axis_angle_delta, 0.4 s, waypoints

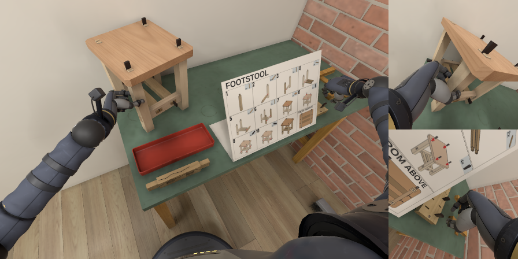R 541 -712 81, 18 -43 -89, 97 22 9, 11, tips 15 28 124, 15 65 126, 6 44 74, -10 40 66, -22 39 59. L 619 65 182, 43 -80 -42, -88 -47 0, 18, tips 15 -24 124, 14 -69 125, 6 -45 63, -10 -43 56, -22 -42 51. Base. Head -14 54. Camera 122 -18 625, 58 -14 -80, -24 -97 0

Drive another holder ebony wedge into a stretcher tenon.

right position: -0.2 0.1 -0.9; gripper: 1.2; thumb: 0.0 0.0 0.0; index: 0.0 0.0 0.0; middle: 0.0 0.0 0.0; ring: 0.0 0.0 -0.1; little: 0.0 0.0 0.0
left position: 0.0 0.0 0.0; rotation: -0.54 0.83 0.13 0.1; gripper: 0.2; thumb: 0.3 -2.6 -0.8; index: 0.5 2.8 -1.0; middle: 0.0 0.0 0.0; ring: 0.0 0.0 0.0; little: 0.0 0.0 0.0
base: 0.0 0.0 0.0
